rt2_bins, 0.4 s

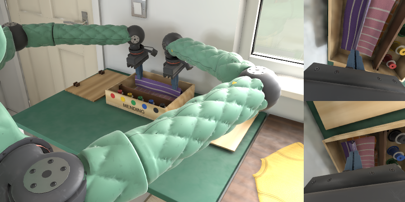R 895 -49 82, 16 0 -99, -99 0 -16, 2. L 898 143 82, 15 -1 -99, -99 0 -15, 2. Base. Camera -142 -595 671, 73 47 -50, 54 -84 0

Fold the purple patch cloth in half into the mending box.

0 114 129 116 128 139 128 251 113 128 116 128 139 128 250 128 128 128
